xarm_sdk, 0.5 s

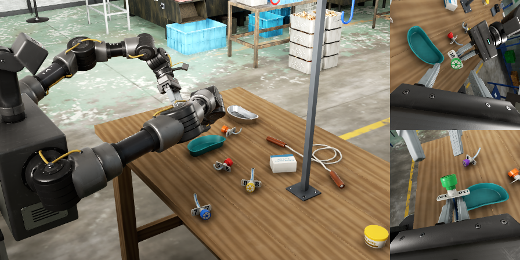R 680 92 927, 0 71 -71, 100 0 0, 13. L 681 169 994, 0 -71 -71, -70 -50 50, 70. Base. Camera -196 -1289 1749, 49 75 -45, 83 -55 -2
right.set_servo_cartesian([679.9, 91.8, 926.5, -179.6, -45.1, 89.6])
right.set_gripper_position(98)
left.set_servo_cartesian([681.0, 168.8, 993.6, 144.8, -30.0, -35.0])
left.set_gripper_position(541)
base.move(0.0, 0.0, 0.0)

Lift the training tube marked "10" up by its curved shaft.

right.set_servo_cartesian([680.0, 91.8, 926.0, -180.0, -44.9, 90.2])
right.set_gripper_position(0)
left.set_servo_cartesian([680.8, 162.5, 987.7, 144.7, -30.0, -34.9])
left.set_gripper_position(371)
